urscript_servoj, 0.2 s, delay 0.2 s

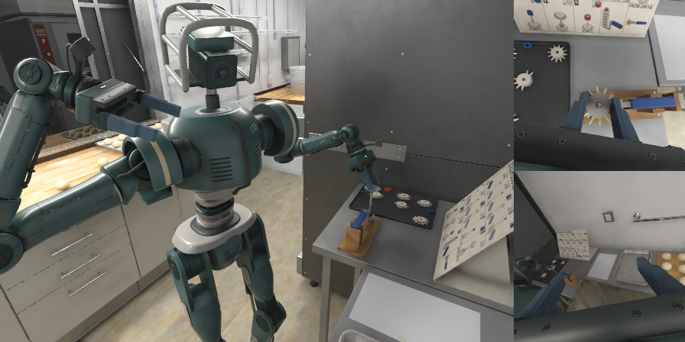R joints 43 78 42 134 -52 87 31, 230 -243 553, 67 64 -37, 67 -74 -8, 110. L joints -42 36 61 130 -111 82 -10, 280 488 167, 56 -2 -83, -2 -100 0, 34. Torso joints 488. Base. Camera 721 -463 677, -68 60 -41, 68 73 -5
servoj([0.7445, 1.3555, 0.7394, 2.3435, -0.9105, 1.5184, 0.5464]) # right
rq_move(0) # right
servoj([-0.7359, 0.6283, 1.0662, 2.2744, -1.9375, 1.4300, -0.1814]) # left
rq_move(177) # left
set_torso([0.488])
set_base([0.000, 0.000, 0.0000])

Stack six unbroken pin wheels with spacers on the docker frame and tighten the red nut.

servoj([-0.7383, 0.5656, 0.9603, 2.2302, -2.0166, 1.3326, -0.2482]) # left
rq_move(253) # left
